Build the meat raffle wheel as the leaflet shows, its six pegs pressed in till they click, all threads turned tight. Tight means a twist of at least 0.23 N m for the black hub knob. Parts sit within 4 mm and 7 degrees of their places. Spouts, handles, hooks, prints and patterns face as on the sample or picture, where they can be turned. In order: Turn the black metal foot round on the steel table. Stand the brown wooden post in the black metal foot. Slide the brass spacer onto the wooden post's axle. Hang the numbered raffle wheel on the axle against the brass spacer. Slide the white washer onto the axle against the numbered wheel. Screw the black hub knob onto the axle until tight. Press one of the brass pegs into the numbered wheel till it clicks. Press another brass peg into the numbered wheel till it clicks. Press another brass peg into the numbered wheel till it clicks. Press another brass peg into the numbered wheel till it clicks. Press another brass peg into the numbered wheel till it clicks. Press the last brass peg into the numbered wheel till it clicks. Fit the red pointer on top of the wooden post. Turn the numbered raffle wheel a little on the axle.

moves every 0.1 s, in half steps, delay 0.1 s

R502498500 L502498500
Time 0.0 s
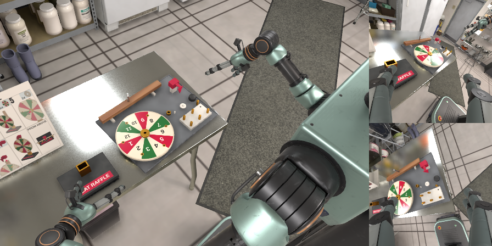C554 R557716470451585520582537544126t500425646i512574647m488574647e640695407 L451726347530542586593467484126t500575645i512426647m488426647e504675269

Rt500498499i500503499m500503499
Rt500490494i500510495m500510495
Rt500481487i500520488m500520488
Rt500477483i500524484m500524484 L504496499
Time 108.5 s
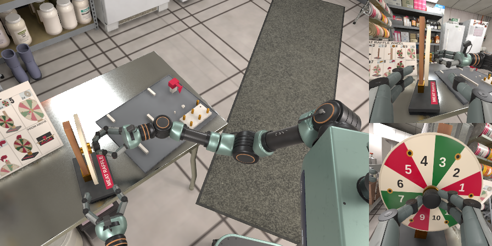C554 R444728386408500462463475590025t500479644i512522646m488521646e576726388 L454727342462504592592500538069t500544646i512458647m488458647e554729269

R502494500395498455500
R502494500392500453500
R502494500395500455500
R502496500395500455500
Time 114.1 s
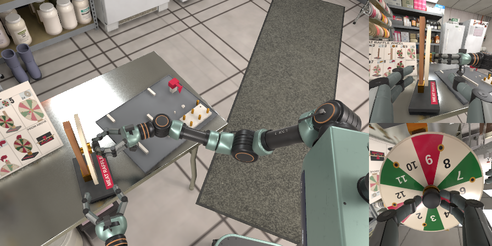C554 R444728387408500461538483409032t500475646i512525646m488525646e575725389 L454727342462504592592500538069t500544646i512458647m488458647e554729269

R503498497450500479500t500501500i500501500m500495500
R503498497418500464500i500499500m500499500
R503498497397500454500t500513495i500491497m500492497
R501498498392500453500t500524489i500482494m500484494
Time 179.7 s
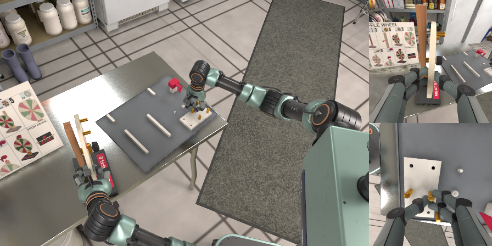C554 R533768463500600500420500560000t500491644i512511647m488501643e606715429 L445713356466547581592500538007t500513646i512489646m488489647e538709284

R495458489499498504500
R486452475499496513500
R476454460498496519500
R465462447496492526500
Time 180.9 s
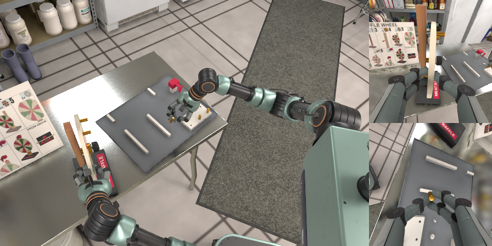C554 R509748432450586490422461549000t500491644i512511647m488500643e615717429 L445713356466547581592500538007t500513646i512489646m488489647e538709284

R448472428496490536500
R448474428496490534500
R448474426496490534500
R445470425494490536500
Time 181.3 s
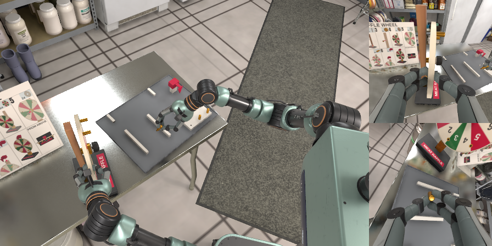C554 R497743418432571484431444545000t500491644i512511647m488500643e613724421 L445713356466547581592500538007t500513646i512489646m488489647e538709284

R445468423494488536500
R445468423497488538500
R442466419495490538500
R444464421495490538500
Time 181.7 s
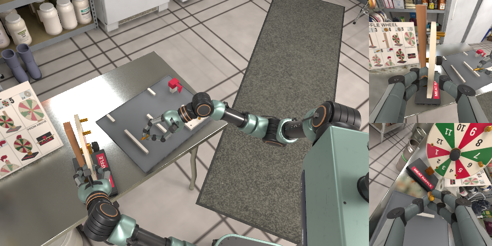C554 R486737404419554477442430542000t500491644i512511647m488500643e608731408 L445713356466547581592500538007t500513646i512489646m488489647e538709284

R444460419495490538500
R446460420495490538500t500509496i500485493
R446458418493490539500
R449456422495490538500
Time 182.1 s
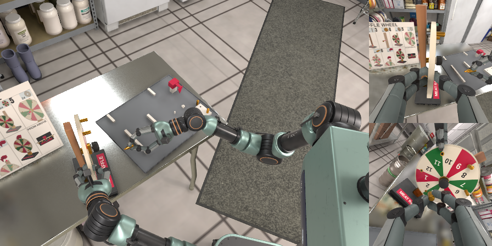C554 R472728386409526468462418542000t500491644i512511647m488500643e601736392 L445713356466547581592500538007t500513646i512489646m488489647e538709284

R450454428494492536500
R456462436495494530500
R463468449497496523500
R474480467499496513500
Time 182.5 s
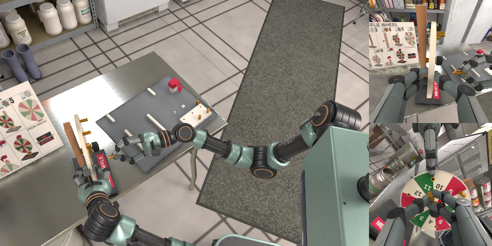C554 R462720372407503463479412544000t500491644i512511647m488500643e593736379 L445713356466547581592500538007t500513646i512489646m488489647e538709284

R483488479499498506500
R489494490
R492496494
R495498497
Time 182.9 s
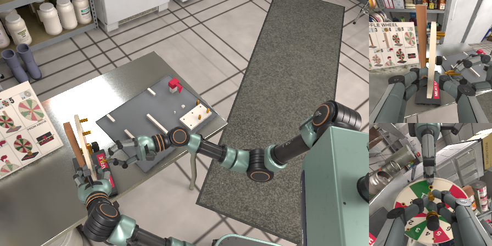C554 R458718369407499462483412544000t500491644i512511647m488500643e589735375 L445713356466547582592500538007t500513646i512489646m488489647e538709284

R497498497
R500498498
R500498498
hold
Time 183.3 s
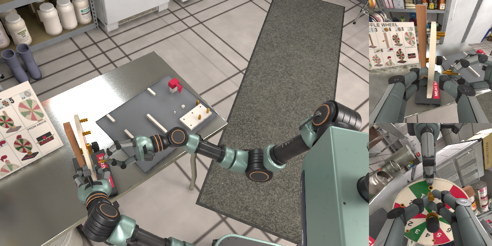C554 R457718368407499462483412544000t500491644i512511647m488500643e587734375 L445713356466547582592500538007t500513646i512489646m488489647e538709284

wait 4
R504496499
Rt500508497i500484492
hold
hold
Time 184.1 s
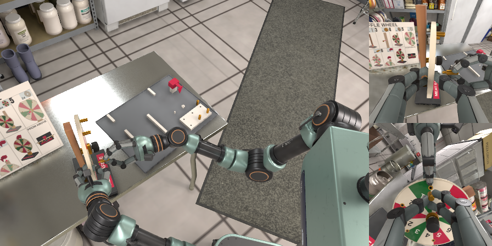C554 R457718368407499462483412544000t500490645i512510647m488500643e587734375 L445713356466547582592500538007t500513646i512489646m488489647e538709284

hold
hold
R502498500
hold
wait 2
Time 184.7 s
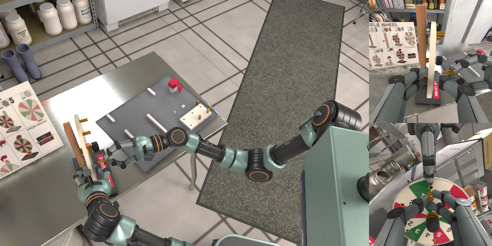C554 R456718369407499462483412544000t500490645i512510647m488500643e587734375 L445713356466547582592500538007t500513646i512489646m488489647e538709284

Rt500516493i500481491m500494497 Lt500481490i500514494m500515493
R501496496t500519490i500478489m500491495 Lt500477488i500517492m500518492
R499496494499500502500t500520490i500477488
R495494495 Lm500519491
R494494493
